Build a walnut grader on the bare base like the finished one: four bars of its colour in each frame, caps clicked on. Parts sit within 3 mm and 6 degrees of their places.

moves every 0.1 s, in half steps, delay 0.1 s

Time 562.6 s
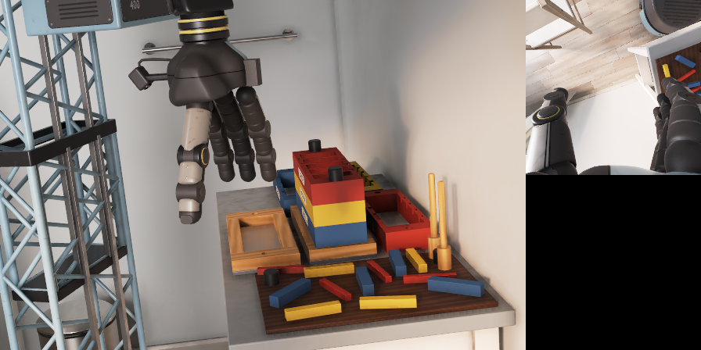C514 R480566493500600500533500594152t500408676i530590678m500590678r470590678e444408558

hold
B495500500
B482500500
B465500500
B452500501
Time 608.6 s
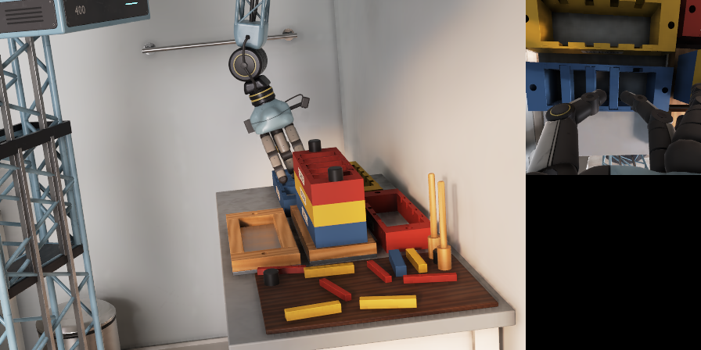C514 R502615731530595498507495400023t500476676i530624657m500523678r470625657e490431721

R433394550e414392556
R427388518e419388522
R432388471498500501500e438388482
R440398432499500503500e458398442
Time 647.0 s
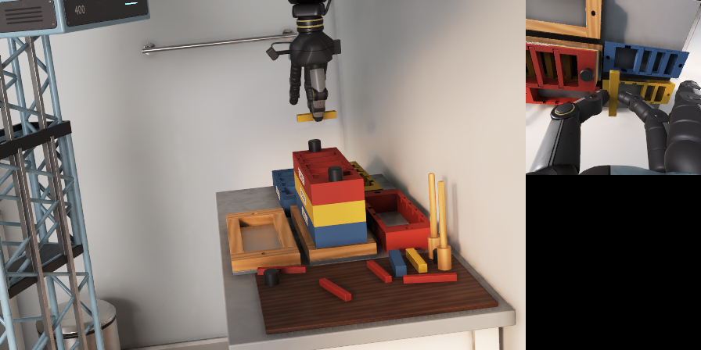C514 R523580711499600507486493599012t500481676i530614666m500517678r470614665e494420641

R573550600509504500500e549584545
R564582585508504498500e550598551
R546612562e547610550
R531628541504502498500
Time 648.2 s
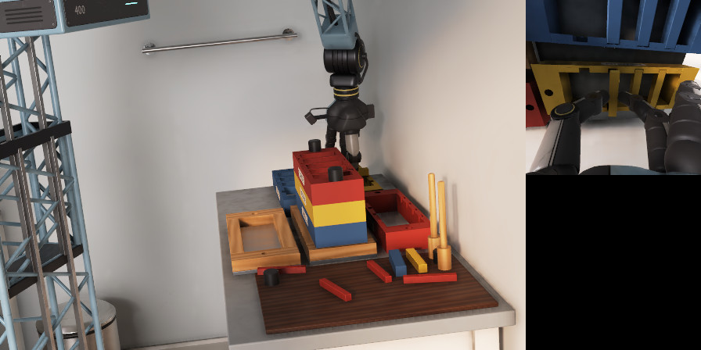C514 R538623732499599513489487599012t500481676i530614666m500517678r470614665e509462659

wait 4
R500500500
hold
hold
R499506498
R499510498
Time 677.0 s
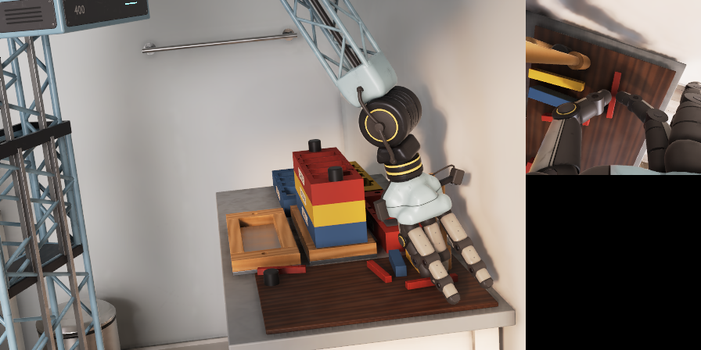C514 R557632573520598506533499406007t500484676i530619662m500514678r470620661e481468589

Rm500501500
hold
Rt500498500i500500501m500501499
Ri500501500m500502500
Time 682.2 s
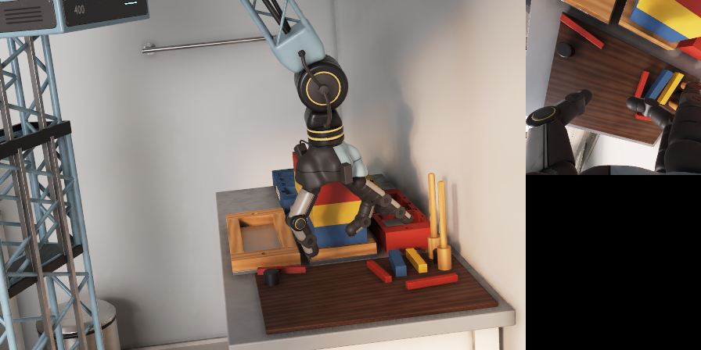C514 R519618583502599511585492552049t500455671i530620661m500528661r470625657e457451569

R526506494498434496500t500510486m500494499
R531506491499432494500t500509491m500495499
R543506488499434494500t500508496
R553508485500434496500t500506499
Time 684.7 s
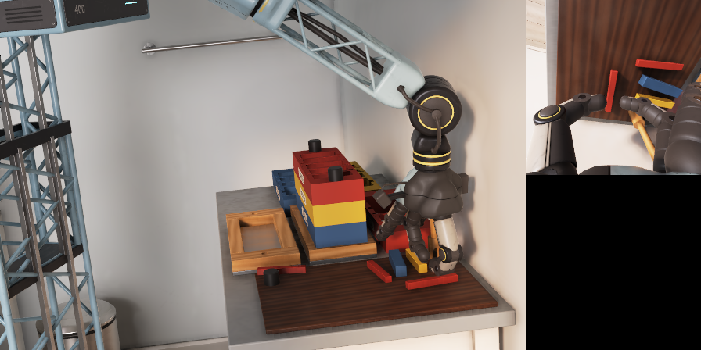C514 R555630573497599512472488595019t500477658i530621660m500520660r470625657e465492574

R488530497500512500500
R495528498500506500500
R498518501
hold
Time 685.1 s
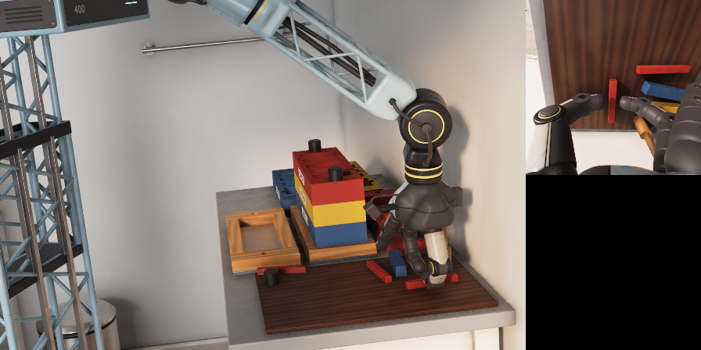C514 R553635573497599512480487597019t500477658i530621660m500520660r470625657e464495574

hold
Rt500502500i500503497m500498500
Rt500505500m500495500
hold
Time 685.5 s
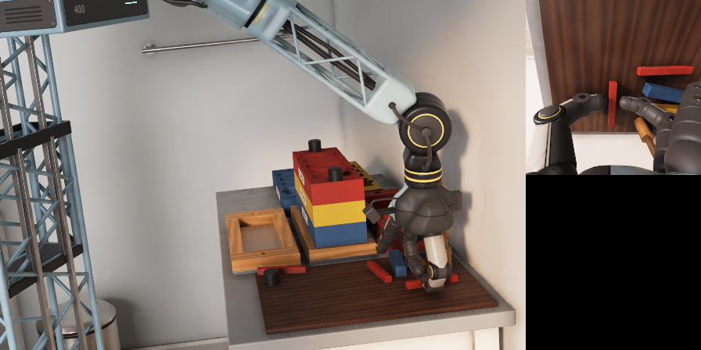C514 R553636573497599512480488597018t500478658i530621660m500519660r470625657e464495574

Rt500504500m500495500
Rt500504500m500495500
Rm500495500
Rt500504500m500495500
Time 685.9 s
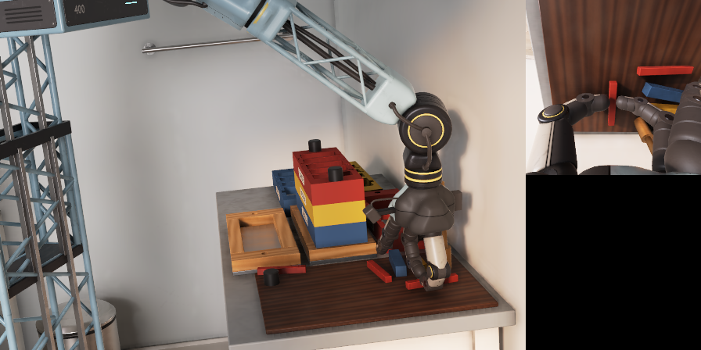C514 R553636573497599512480488597006t500483658i530620661m500513660r470625657e464495574

R500500500t500501500m500499500
Rt500500498i500503497m500498498r500498501
Rt500500498i500501499r500497503
Ri500500499r500495504
Ri500500499m500498499r500493505
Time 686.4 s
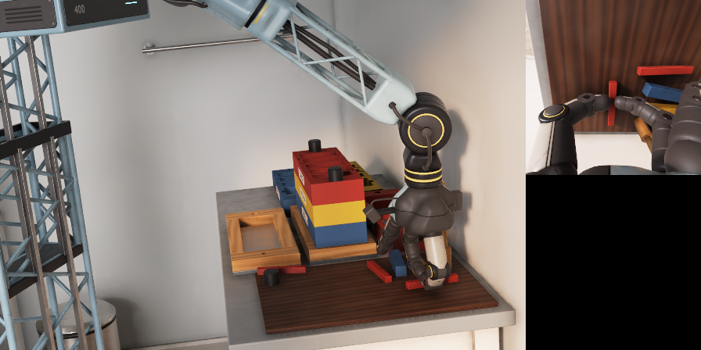C514 R553636573497599512480488597005t500483658i530619662m500512660r470623659e464495574

hold
Rt500501500i500503497r500496503
hold
hold
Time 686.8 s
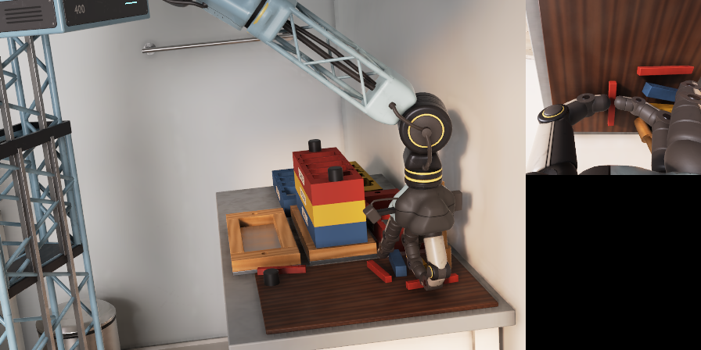C514 R553636573497599512480488597005t500483658i530614666m500512660r470615664e464495574

R500498500
R500492500
R500478500
R500460500
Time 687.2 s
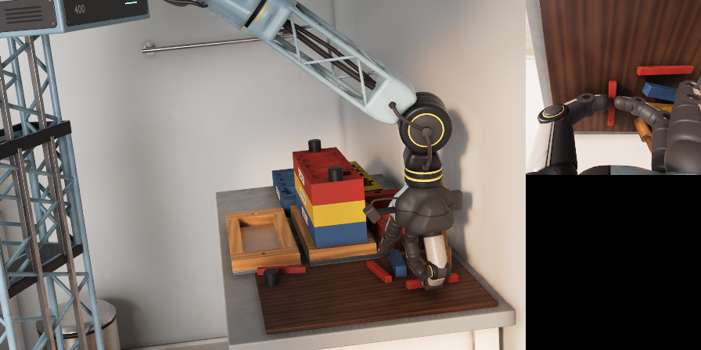C514 R553635573497599512480488597005t500483658i530614666m500511660r470615665e464494573

R501428502
R501400502e480424477
R499374503
R497364508
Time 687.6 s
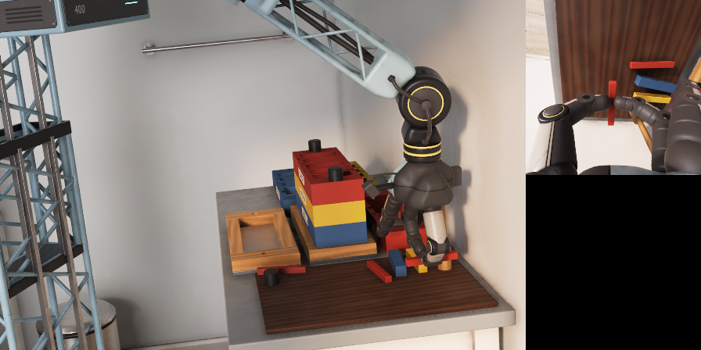C514 R553619573498599512480488597005t500483658i530613666m500511660r470615665e461479569

R500358513
R500362527e476400492
R497376548503502501500
R496400573
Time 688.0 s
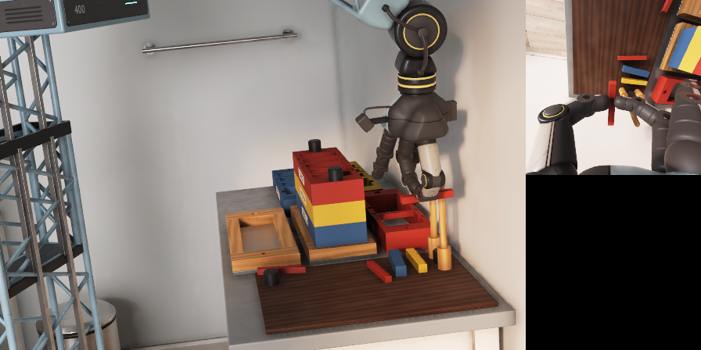C514 R553589578498599512480488597005t500483658i530613666m500511660r470615665e456458567

R496454602504504503500
R497508626504504503500
R496544633504504503500e542504531
R496546633503504501500e545508533
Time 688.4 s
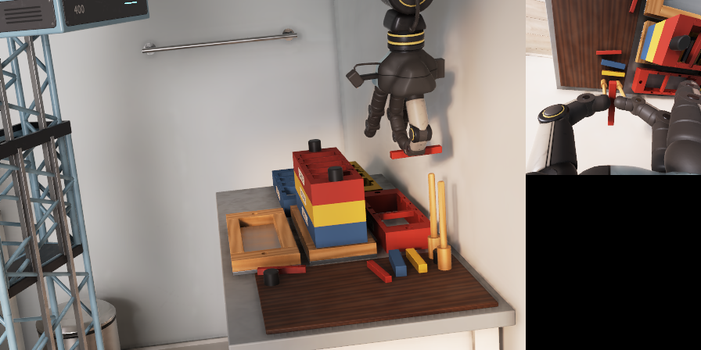C514 R552585598498599513483487598005t500483658i530613666m500511660r470615665e461450573

R494546634503504501500e547510537
R494544634502504499500e552508543
R494546634502504499500
R495544631502504499500
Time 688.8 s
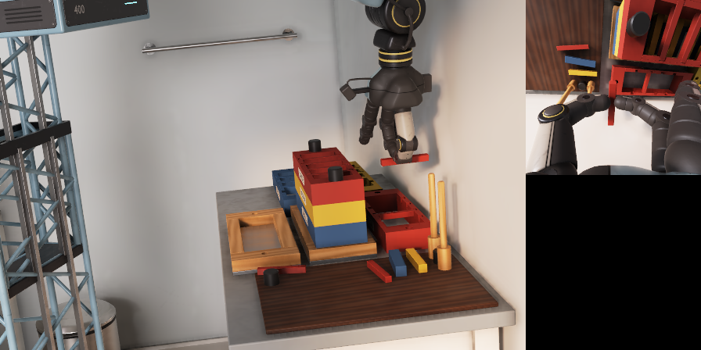C514 R551595624498599514486486598005t500483658i530613666m500511660r470615665e472451582

R495544631503504501500
R495546631503504501500e559524562
R494554628503504501500
R494564619504504498500
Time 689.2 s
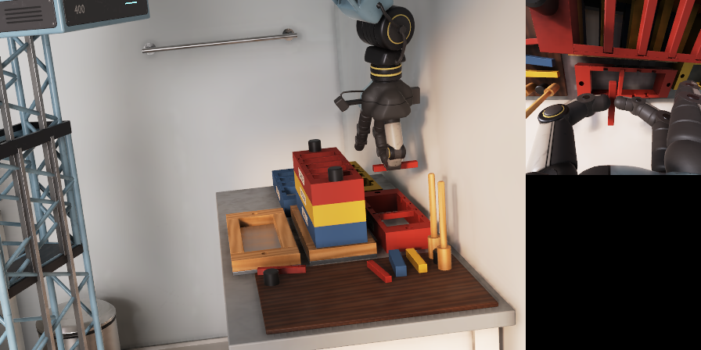C514 R550604650498599515489485598005t500483658i530613666m500511660r470615665e484455595

R497580589
R499592556e540570545
R499580525e523564524
R499556507e509544509
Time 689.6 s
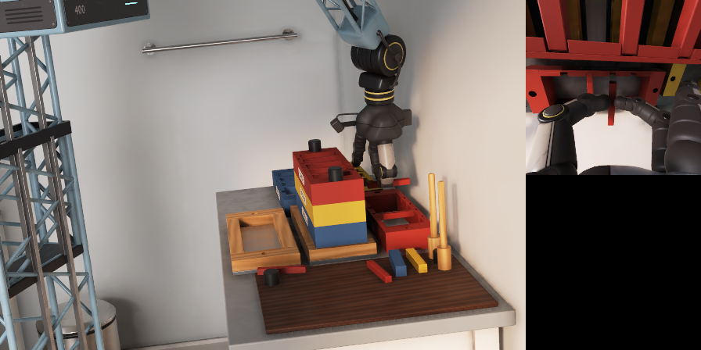C514 R549620667498599516490484598005t500483658i530613666m500511660r470615665e492467605

R499526498
hold
hold
hold
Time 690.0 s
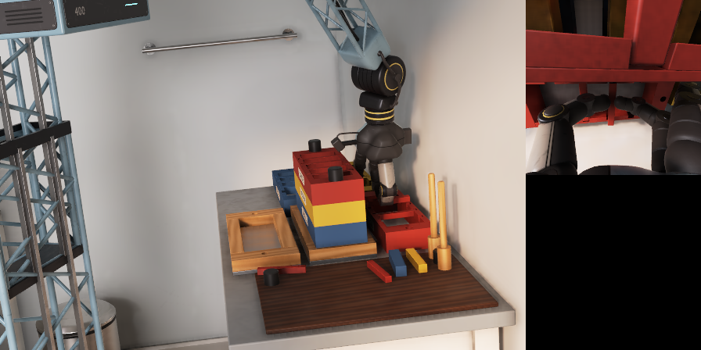C514 R549626667499599517490483598005t500483658i530613666m500511660r470615665e493470605

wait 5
R500504500501500502500
R500508500
R499508498
R499504498498500501500
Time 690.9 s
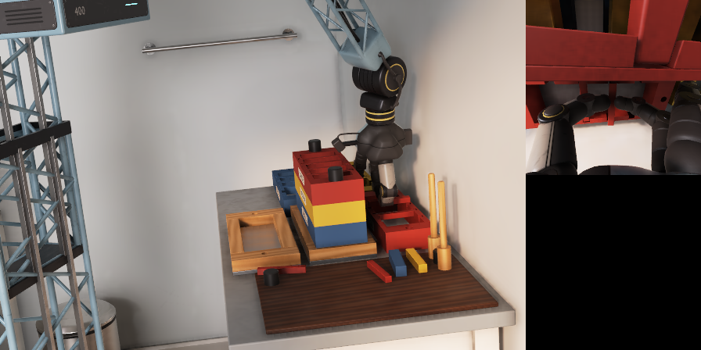C514 R549626667498599517490483598005t500483658i530613666m500511660r470615665e492471605

R498502501494500501500
R499504503489500501500
R501504506484502499500
R501502506484502499500
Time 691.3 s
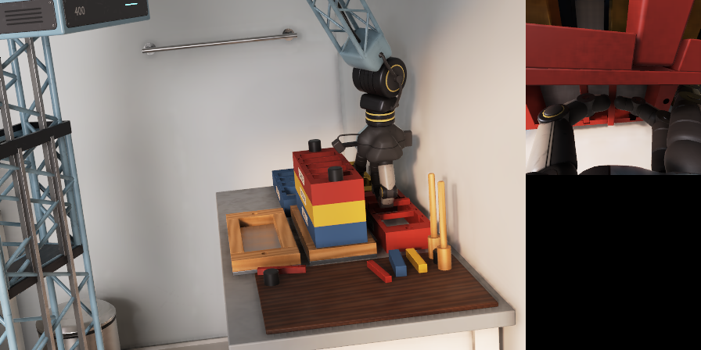C514 R549627667498599512490488599005t500483658i530613666m500511660r470615665e496469611

R502500504488502499500
hold
R499506498t500502499i500505496
R499508498t500501500
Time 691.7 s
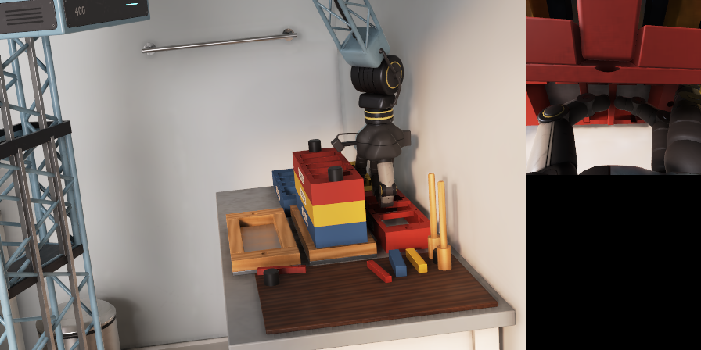C514 R549628667498600506492494599005t500483658i530613666m500511660r470615665e498466616

Ri500501499m500499500
R500502500t500499500i500499500m500501500
hold
Rt500498500m500502500
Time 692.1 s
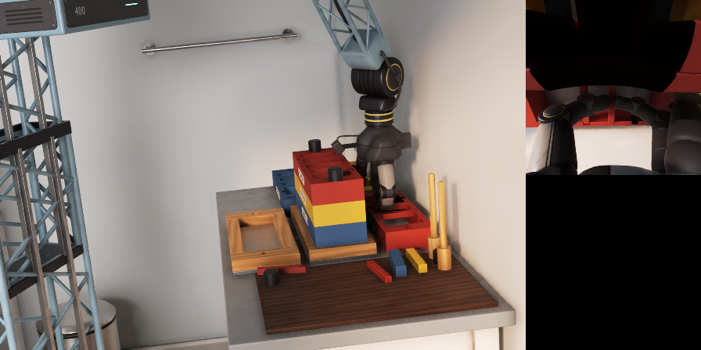C514 R549629667498600506492494599005t500483658i530610669m500512660r470615665e498467616

Rt500498500
Rt500496500i500504497m500504500
Ri500505497m500504500
Rt500498500i500506496
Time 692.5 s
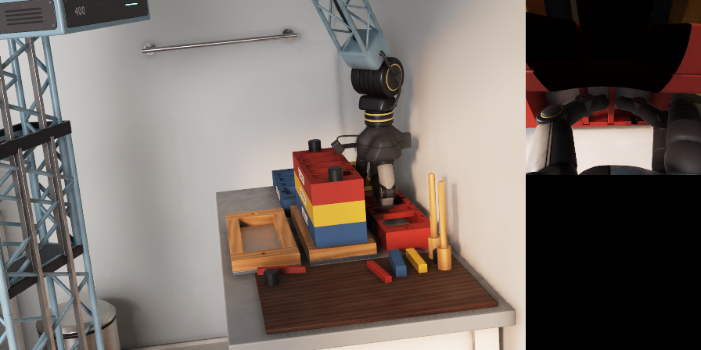C514 R549629667498600506492494599012t500480658i530610669m500515660r470615665e498467616

Ri500506495
Ri500506495m500502500r500504497
R500500500i500507494r500507495
Ri500510492r500507494
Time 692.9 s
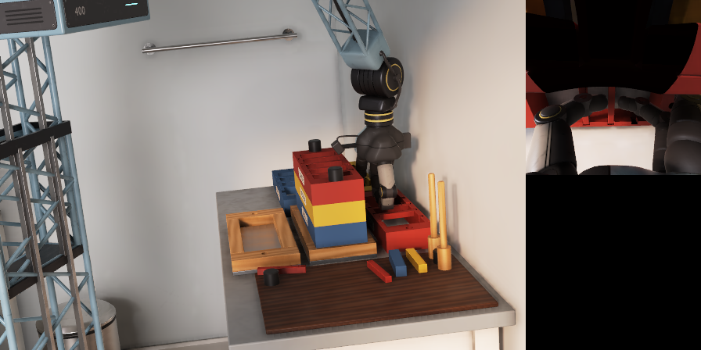C514 R549629667498600506492494599016t500479658i530614666m500518660r470619662e498467616

Rr500505496
Ri500508493r500502498
Rr500505496
R500494500
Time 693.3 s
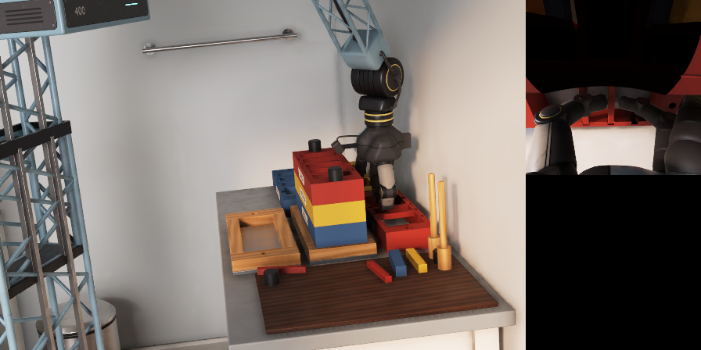C514 R549629667498600506492494599016t500479658i530622659m500518660r470623659e498467616

R500484500i500503497r500502498
R500468500
R500454500
R500450500i500504496
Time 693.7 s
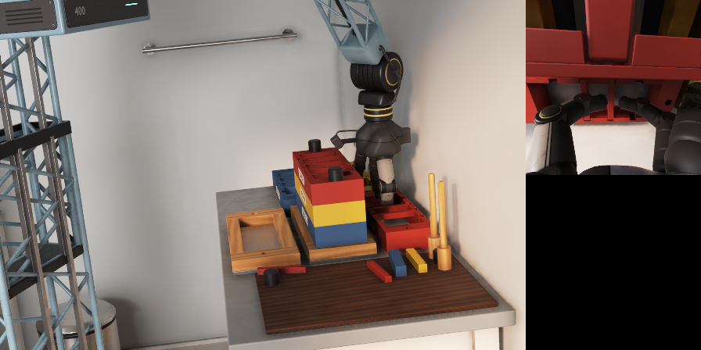C514 R549623667499600506492494599016t500479658i530622660m500518660r470624657e497462615

R498460501e489470487
R500474500
hold
hold
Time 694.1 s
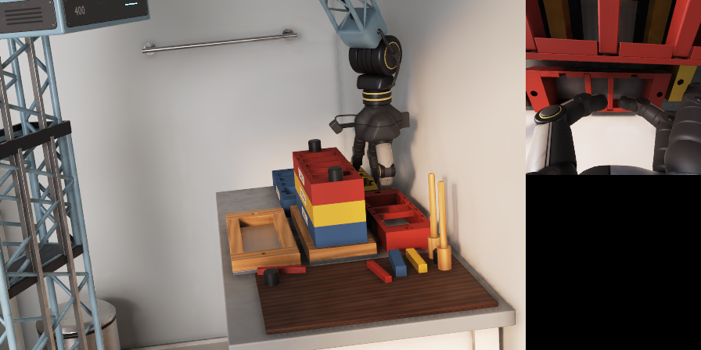C514 R549618667498600506492494599016t500479658i530622659m500518660r470624657e496458614

hold
Rt500498503m500503503
R499500498t500483514m500518514
Rt500460521m500544520
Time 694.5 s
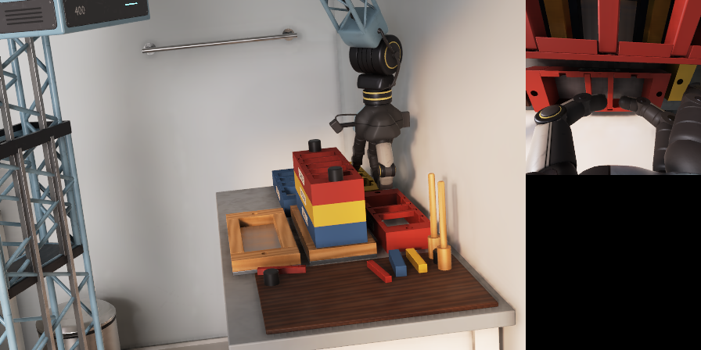C514 R549618667498600506492494599026t500475663i530622659m500524666r470624657e496458614

Rt500443516m500558515
Rt500445504i500503497m500550503
Rt500465497m500530497
Rt500482496i500503497
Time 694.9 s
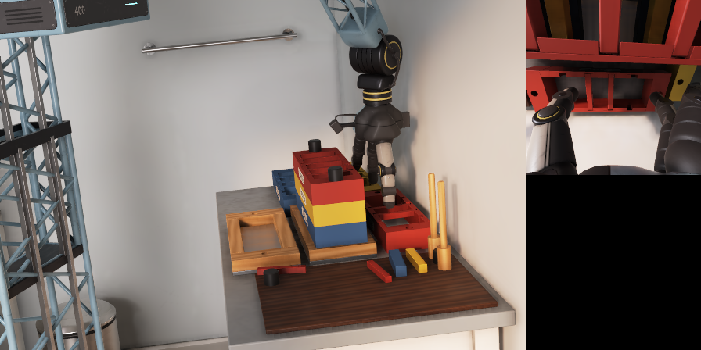C514 R549618667498600506492494599149t500414678i530621660m500586679r470624657e496458614

hold
hold
R500482500t500503500m500497500
R500460500t500507500m500493500
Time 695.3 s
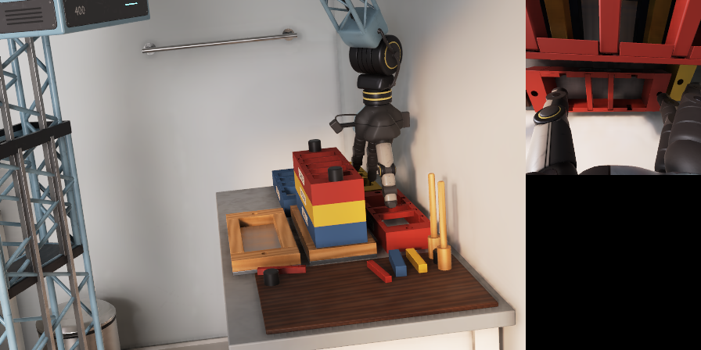C514 R549617667498600506492494599152t500409677i530621660m500589678r470624657e496458614

R499426498t500509499m500491500
R496400497500504500500t500509499m500490500e474422484
R489376492500516500500t500509499m500490499e462398481
R479370488500528500500t500508499m500490499e455388484
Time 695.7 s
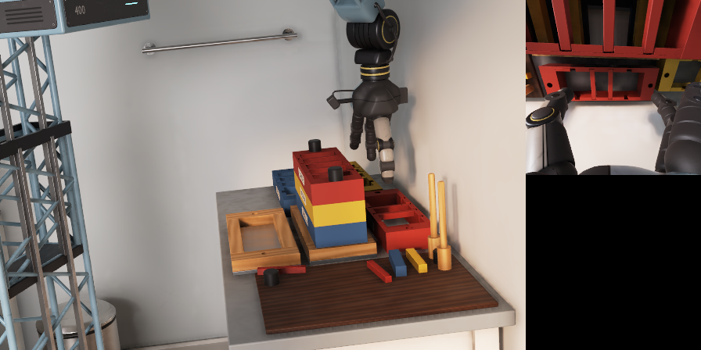C514 R548599667499600506496494600132t500420676i530621660m500576679r470624657e491442611

R464386477498546501500t500507499m500490499e451388491
R454410474499558503500t500506500m500490500e453396499
R449444469501566502500t500507500m500489500e460414509
R448468467501568502500t500508500m500489500e468428516
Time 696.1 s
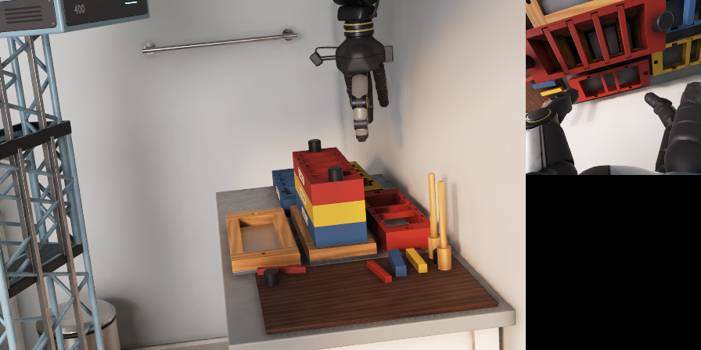C514 R540580662502600505532494595112t500428676i530621660m500563678r470624657e482421611

R448490467499568503500t500509500m500489500e480446523
R451498468499568503500t500509500m500489500e487454529
R454504469499568503500t500509500m500489500e493464532
R458504465498568501500t500509500m500489500e494464534
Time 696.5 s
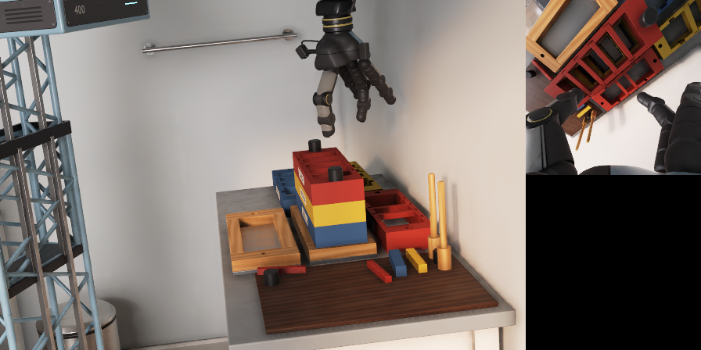C514 R530579655503600504572495569088t500438676i530621660m500549678r470624657e479411617

R461506466498568501500t500509500m500488500e498468537
R465506466498568501500t500509500m500488500e499472538
R470506466501568502500t500509500m500488500e500478536
R473504462501566502500t500510500m500489500e501480533
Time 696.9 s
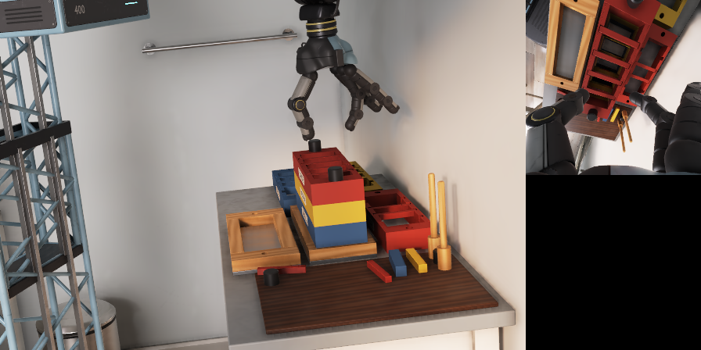C514 R523580648504600502596496528064t500448676i530621660m500535678r470624657e478405624

R475504463498566501500t500511500m500489500e502484528
R477504462498566501500t500511500m500495500e503488525
R482506462499568503500t500512500m500495500
R485504461501568502500t500512500
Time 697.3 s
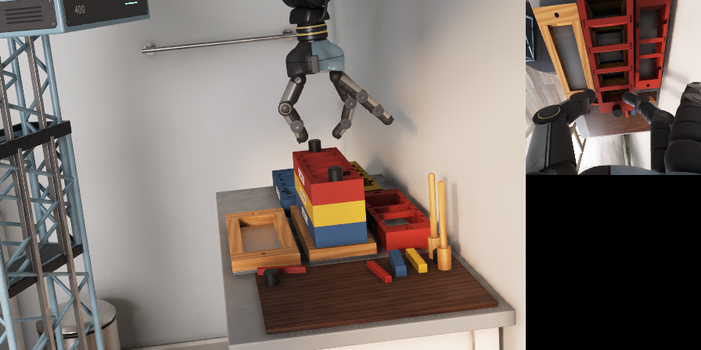C514 R519581640504600500598496482042t500460676i530621660m500526678r470624657e478402629

R488506461501568502500t500512499m500497500
R488506461500566500500t500505500m500499500
R490506461498566501500t500501499i500502498m500496499r500497503
R493504459498568501500t500501500i500504496m500499500r500500499
